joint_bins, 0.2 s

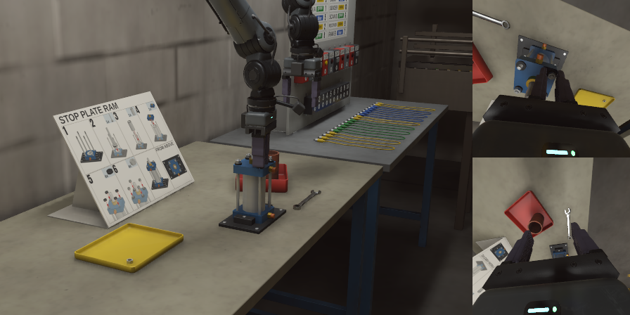R joints 82 63 -124 122 -56 -23 52, 304 -311 255, 0 0 -100, -100 0 0, 76. L joints 81 -4 -140 101 -42 -18 -161, 274 28 166, 0 0 -100, -12 99 0, 20. Torso joints 713. Base. Camera -312 1336 564, 43 -86 -26, -89 -45 1

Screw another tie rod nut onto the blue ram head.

129 128 128 129 127 128 128 205 106 151 159 125 99 112 196 55 127 128 128 128
